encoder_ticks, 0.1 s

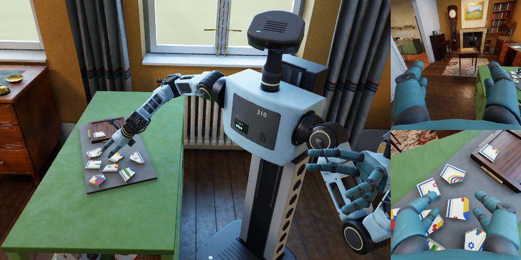R joints -24 70 9 123 -153 90 5, 396 -503 845, 25 -57 -78, -91 -41 0, 67, tips 19 -41 131, 19 42 131, -19 42 131, -19 -42 131. L joints 16 41 62 130 -80 92 -100, 361 372 1241, 85 -52 -7, -52 -85 -7, 112, tips 19 66 131, 19 -66 131, -19 -66 131, -19 66 131. Torso joints 649. Base. Camera 872 533 1644, -57 -62 -54, -75 67 2
1774,2842,2155,3450,308,3076,2103,67,19,-41,131,19,42,131,-19,42,131,-19,-42,131,2233,2515,2753,3531,1141,3098,906,112,19,66,131,19,-66,131,-19,-66,131,-19,66,131,649,0,0,2048

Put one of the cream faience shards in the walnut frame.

1771,2842,2159,3452,308,3077,2102,68,19,-42,131,19,42,131,-19,42,131,-19,-42,131,2233,2515,2753,3531,1141,3098,906,112,19,66,131,19,-66,131,-19,-66,131,-19,66,131,649,0,0,2048
